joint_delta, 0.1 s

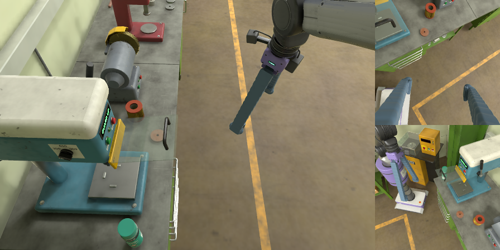R joints 40 7 107 -6 54 -33, 477 -415 531, 11 -20 -97, -7 -98 19, 165. Torso joints 386. Camera 353 157 1179, 33 -48 -81, -82 -58 1

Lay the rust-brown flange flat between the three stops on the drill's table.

R477517546482393544489
